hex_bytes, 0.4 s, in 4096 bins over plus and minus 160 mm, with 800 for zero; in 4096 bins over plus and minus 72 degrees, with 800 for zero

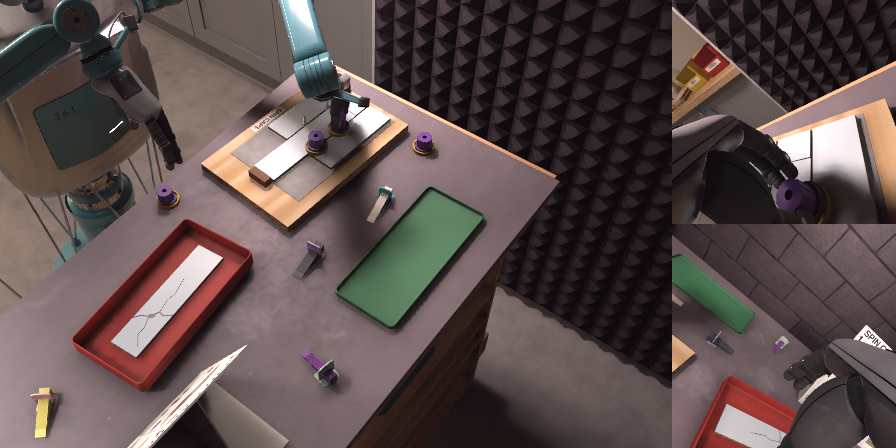R -333 881 871, 0 100 0, 69 0 -72, 96, tips 15 -12 123, 21 106 124, 4 106 125. L -30 1064 1110, -1 100 0, -18 0 -98, 32, tips 15 -23 125, 24 -70 126, 7 -71 126. Base. Camera 1130, -3 79 62, 100 3 0

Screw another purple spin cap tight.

8008008008008008000008008008008008008008008008007FF80A7F47FF8005FAAA5800800800800800800800800800800800800
